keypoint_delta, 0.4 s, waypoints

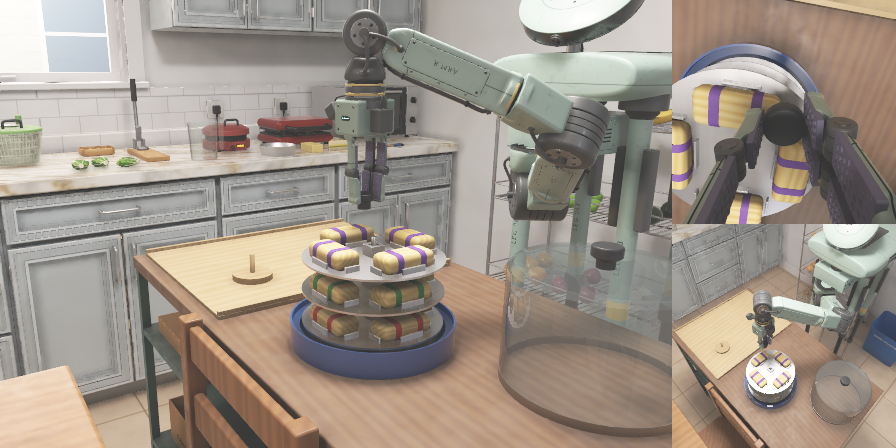R 47 199 964, 0 100 1, 74 -1 67, 29. Base. Camera 417, 0 26 97, 100 0 0

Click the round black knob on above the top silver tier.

R517487409505499503494500491 B500500500
